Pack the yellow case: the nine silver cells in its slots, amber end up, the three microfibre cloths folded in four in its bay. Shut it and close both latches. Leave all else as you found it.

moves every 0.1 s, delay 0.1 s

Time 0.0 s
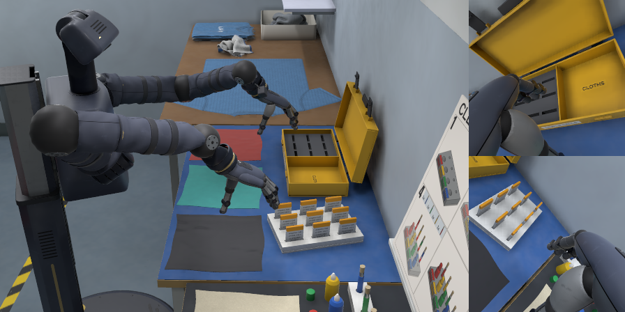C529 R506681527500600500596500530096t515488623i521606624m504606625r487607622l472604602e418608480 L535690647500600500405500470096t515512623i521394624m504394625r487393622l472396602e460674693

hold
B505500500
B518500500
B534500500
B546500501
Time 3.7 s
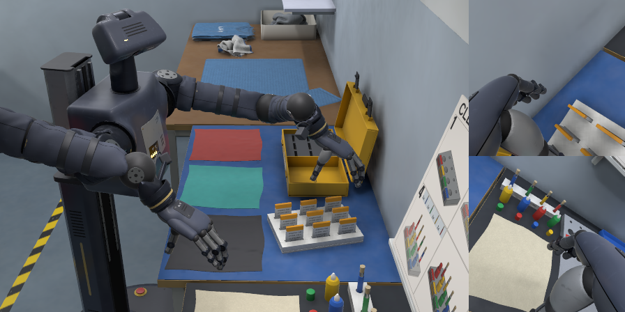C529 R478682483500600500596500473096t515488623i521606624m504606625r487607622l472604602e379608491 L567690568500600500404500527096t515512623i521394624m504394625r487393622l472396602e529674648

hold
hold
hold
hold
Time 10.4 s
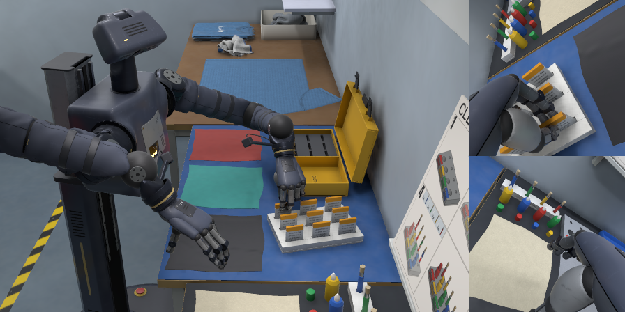C529 R478681483500600500596500473096t515488623i521606624m504606625r487607622l472604602e379608491 L535718581500600500481500598005t515465625i524445626m506445626r490460566l479461560e518694679

Lt500496499i500503499m500501499
Lt501491497i499504498m500502498r500500498l500500498
Lt501485495i499506497m500504497r500500497
Li498507497l501500497
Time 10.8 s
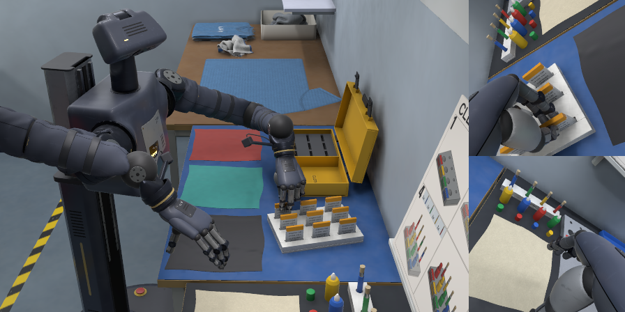C529 R478681483500600500596500473096t515488623i521606624m504606625r487607622l472604602e379608491 L535718581500600500481500598003t515464624i524446626m506445625r490460564l479461558e518694679

Li498508497m500506497r500500497
Lr500500497l501499497
Lm499506497
Lr500500497l500500498
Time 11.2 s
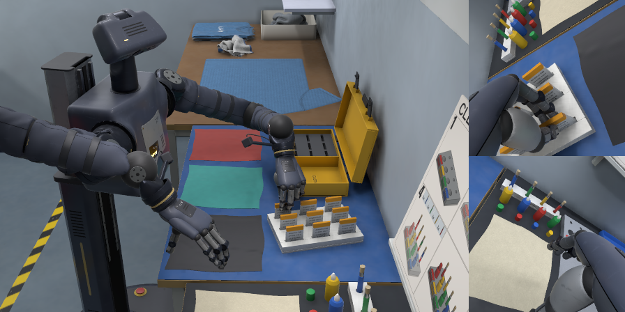C529 R478681483500600500596500473096t515488623i521606624m504606625r487607622l472604602e379608491 L535718581500600500481500598003t515464624i524446626m506446625r491460561l479460555e518694679

Ll500500498
L500499500r500499497l500500498
L500493500
L500485500t502487495l500499498
L500476500r499499498
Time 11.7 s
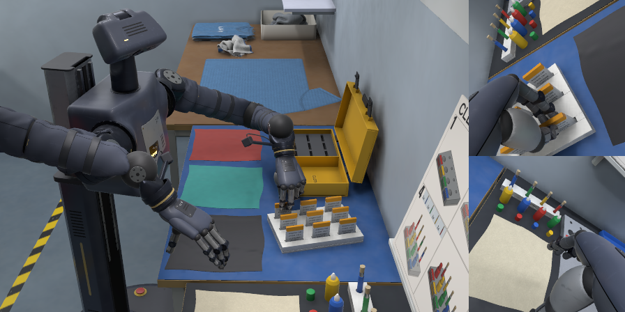C529 R479681483500600500596500473096t515488623i521606624m504606625r487607622l472604602e379608491 L535717580500600500481500598003t515464624i524447626m506446625r491459558l479460553e519692679

L500469501
L502464506500498500500
L504465513500496501500t502487496r500498499l500499499
L508474525500492501500
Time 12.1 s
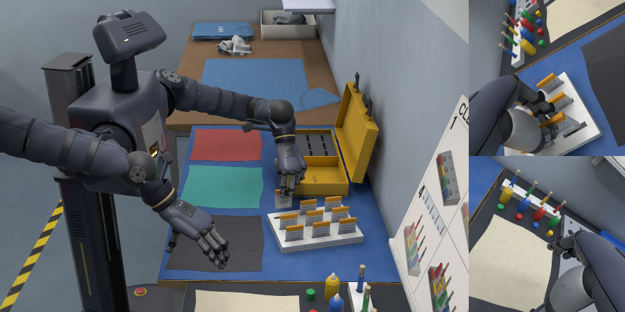C529 R478681483500600500596500473096t515488623i521606624m504606625r487607622l472604602e379608491 L536701583500600500479500598002t515463624i524447626m506446625r490458556l478459551e521686679

L512485534500489500500
L514493540500487500500
L514498541500486500500
L514500540500486500500
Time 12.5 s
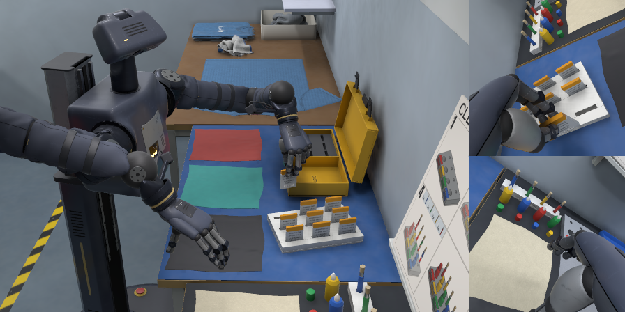C529 R478681483500600500596500473096t515488623i521606624m504606625r487607622l472604602e379608491 L541697597500600500463500593003t515463624i524447626m506446625r490457556l478458551e516683692

L514500540500486500500
L515500541500486500500
L515500541500487500500
L514500540501487500500
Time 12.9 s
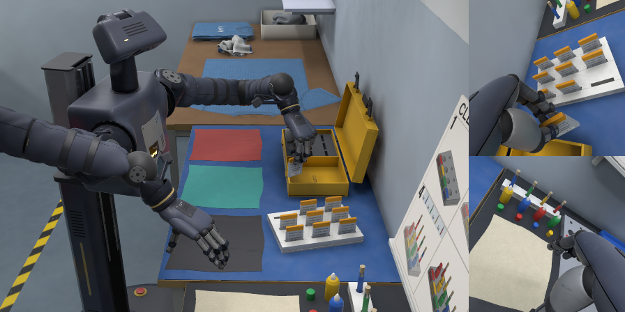C529 R478681483500600500596500473096t515488623i521606624m504606625r487607622l472604602e379608491 L548697614500600499445501583002t515463624i524447626m506446625r490457556l478458551e508680705

L514500540501486500500
L514500540500486500500
L514500541500487500500
L514500541500487500500
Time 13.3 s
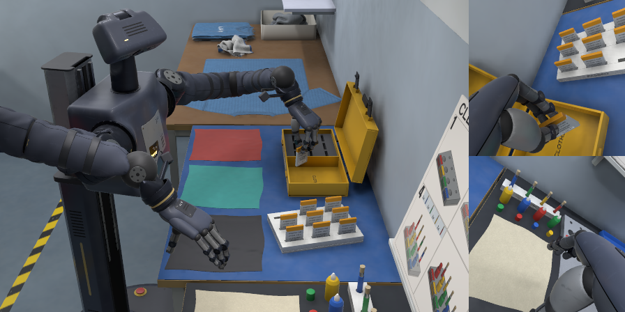C529 R478681483500600500596500473096t515488623i521606624m504606625r487607622l472604602e379608491 L556697633500600499427500569002t515463624i524447626m506446625r490457556l478458551e499676715

L515500540500486500500
L515500540501486500500e482484515
L514500541501486500500e482484514
L514500541500486499500
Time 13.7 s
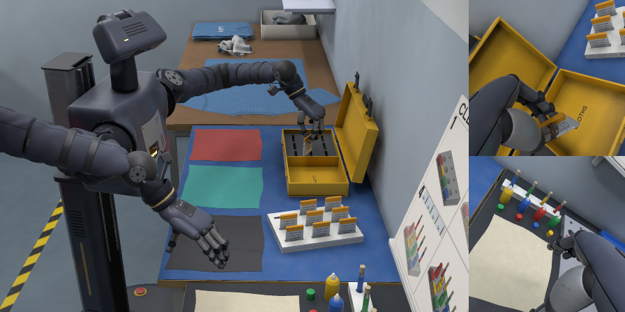C529 R479681483500600500596500473096t515488623i521606624m504606625r487607622l472604602e379608491 L562697648500600500416500555002t515463624i524447626m506446625r490457556l478458551e491670722

L514500540500487500500
L514500540500487500500
L514500540500486500500
L514500540501486500500
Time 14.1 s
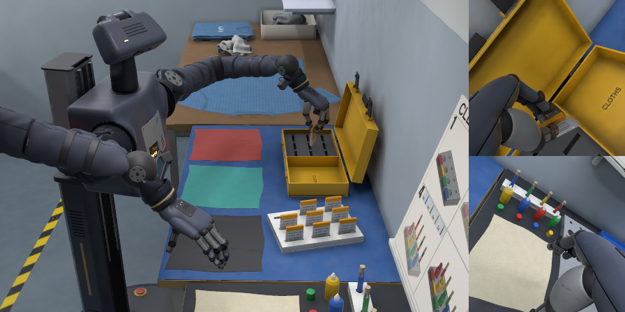C529 R479681483500600500596500473096t515488623i521606624m504606625r487607622l472604602e379608491 L569698666500600499407500537002t515463624i524447626m506446625r490457556l478458551e485666726

L514500540501486500500
L514500541500486499500
L514500541500487499500
L514502540500487500500
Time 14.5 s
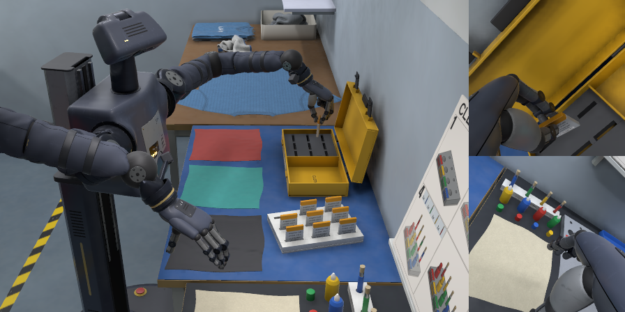C529 R479681483500600500596500473096t515488623i521606624m504606625r487607622l472604602e379608491 L576698683500600499401501516002t515463624i524447626m506446625r490457556l478458551e483664727

L514506537500487500500
L510516526501491500500
L505524515501495500500
L502524506
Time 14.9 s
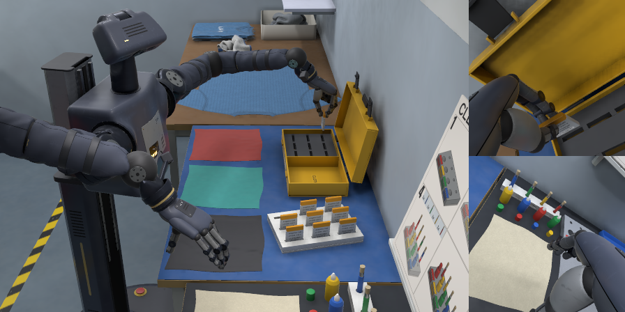C529 R479681483500600500596500473096t515488623i521606624m504606625r487607622l472604602e379608491 L581703696500600500400500501002t515463624i524447626m506446625r490457556l478458551e483665727

L500517502
L499510500
hold
L500500499
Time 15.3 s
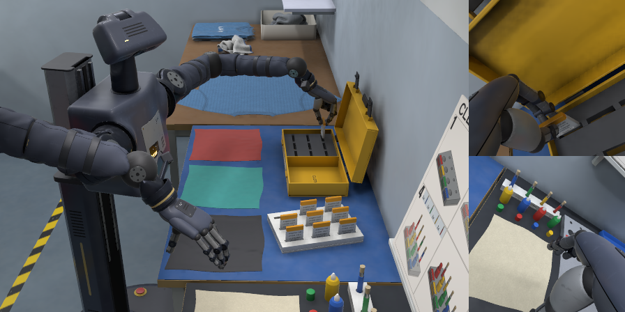C529 R478681483500600500596500473096t515488623i521606624m504606625r487607622l472604602e379608491 L581709697500600500400500500002t515463624i524447626m506446625r490457556l478458551e482665727

hold
hold
L500502500500500499500
L500504500
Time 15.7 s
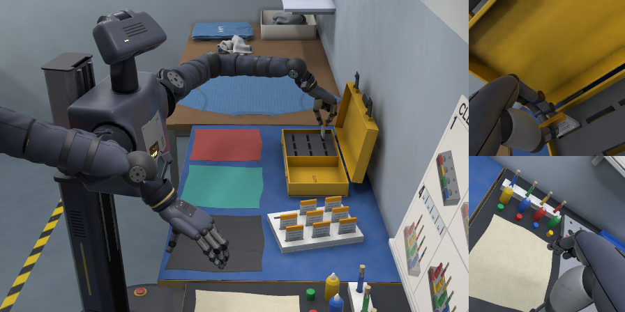C529 R479681483500600500596500473096t515488623i521606624m504606625r487607622l472604602e379608491 L581709697501600500400501500002t515463624i524447626m506446625r490457556l478458551e482665727

L500505501500500499500
L500505501
L500505500
L500505500
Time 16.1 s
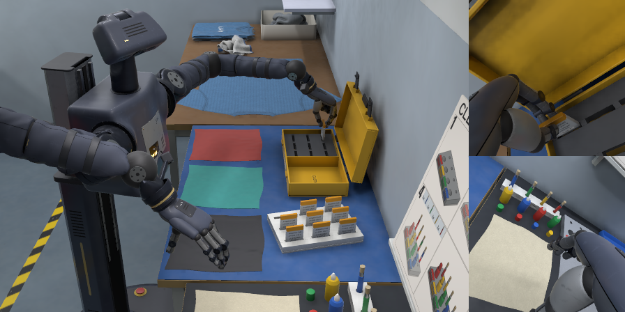C529 R478681483500600500596500473096t515488623i521606624m504606625r487607622l472604602e379608491 L582711698502600500400502500002t515463624i524447626m506446625r490457556l478458551e481665727

L500505500
L500505500
L500505500t503487496i498508497
L500505500
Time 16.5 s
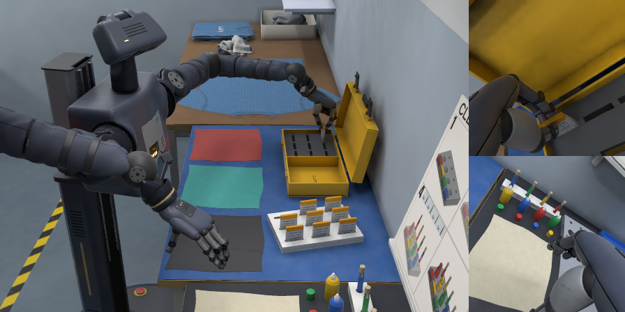C529 R478681483500600500596500473096t515488623i521606624m504606625r487607622l472604602e379608491 L582714698502600500400502500003t515463624i524447626m506446625r490457556l478458551e481665727

L500505500
L500505500
L499506500
L499506499
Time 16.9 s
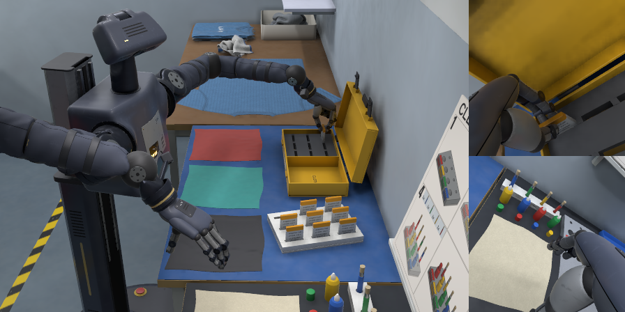C529 R478681483500600500596500473096t515488623i521606624m504606625r487607622l472604602e379608491 L582716698502600500400502500003t516463624i524446626m506446625r490457556l478458551e481666727

L500505500
L500505500
L500505500
L500505499
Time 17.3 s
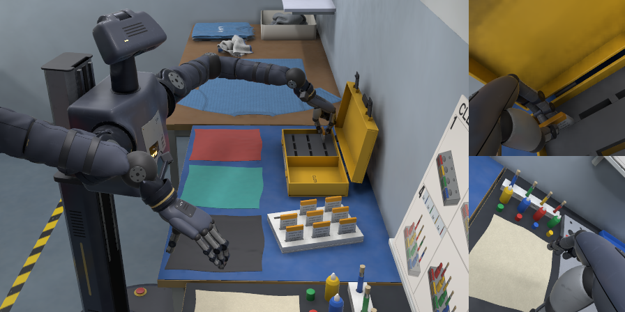C529 R478681483500600500596500473096t515488623i521606624m504606625r487607622l472604602e379608491 L582718697502600500400502500002t516463624i524446626m506446625r490457556l478458551e481666727

hold
L500500500
hold
hold
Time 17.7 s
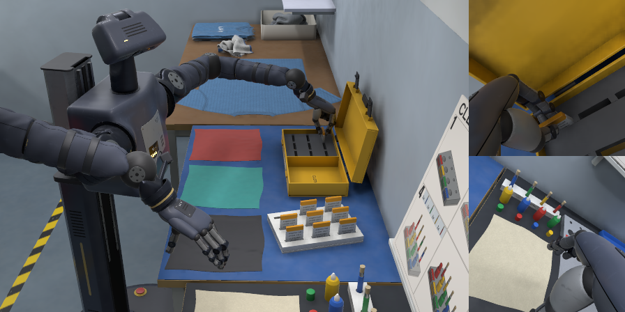C529 R478681483500600500596500473096t515488623i521606624m504606625r487607622l472604602e379608491 L582718697502600500400502500002t516463624i524447626m506446625r490457556l478458551e481666727

hold
hold
hold
Lt502492498i499505498m500503499
L500500499500501500500t500499500i500501500m500501500
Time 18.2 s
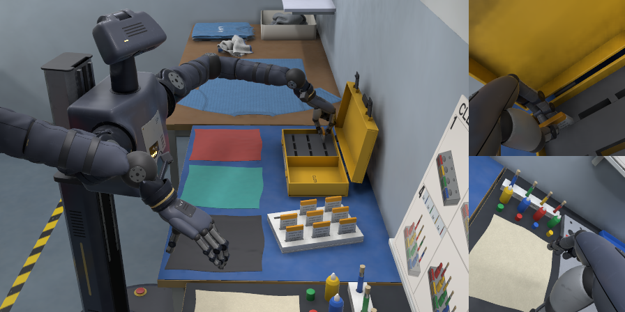C529 R478681483500600500596500473096t515488623i521606624m504606625r487607622l472604602e379608491 L582718697502600500400502500003t516464624i524447626m506446625r490457556l478458551e481666727

Lt500501500i500499500m500499500
Lt500502500i500497500m500497500
Lt500503500i500496500m500496500
Lt500506500i500491500m500493500r500501501l500501501
